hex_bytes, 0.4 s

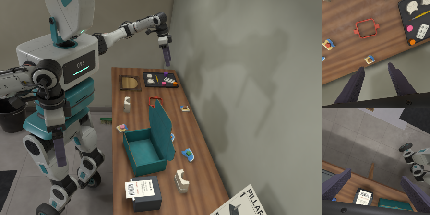R -245 597 558, 0 100 0, -40 0 91, 128. L 130 653 1369, 33 95 0, 11 -4 99, 60. Base. Camera 955, 8 59 81, 99 -13 0

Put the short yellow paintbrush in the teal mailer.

80080080080080080000096FAC19E28AC8A7B52CBF800800800
